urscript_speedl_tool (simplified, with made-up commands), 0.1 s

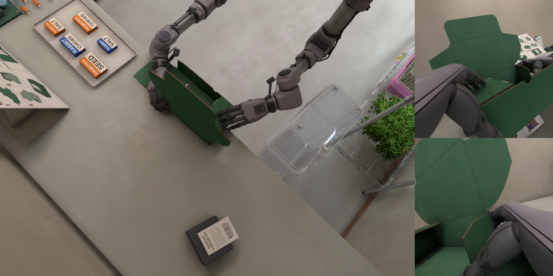R 8 1082 475, 57 42 -71, -60 -38 -70, 81, tips 24 -16 122, 23 79 125, 5 80 125, -14 87 122, -25 30 74. L 221 1042 430, -62 79 3, 70 54 47, 94, tips 15 7 124, 25 -100 125, 5 -104 125, -16 -107 121, -39 -98 106. Base. Camera 1961, 13 95 30, 99 -13 0

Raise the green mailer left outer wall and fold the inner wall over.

right: speedl(in_tool([0.000, 0.000, 0.000, 0.00, 0.00, 0.00]), a=5)
right: rq_move(37)
right: set_thumb([0.000, 0.000, 0.000])
right: set_index([0.000, 0.000, 0.000])
right: set_middle([0.000, 0.000, 0.000])
right: set_ring([0.000, 0.000, 0.000])
right: set_little([0.000, 0.000, 0.000])
left: speedl(in_tool([0.000, 0.000, 0.000, 0.00, 0.00, 0.00]), a=5)
left: rq_move(10)
left: set_thumb([0.000, 0.000, 0.000])
left: set_index([0.000, 0.000, 0.000])
left: set_middle([0.000, 0.023, 0.007])
left: set_ring([-0.001, 0.025, 0.007])
left: set_little([0.000, 0.000, 0.000])
set_base([0.000, 0.000, 0.00])
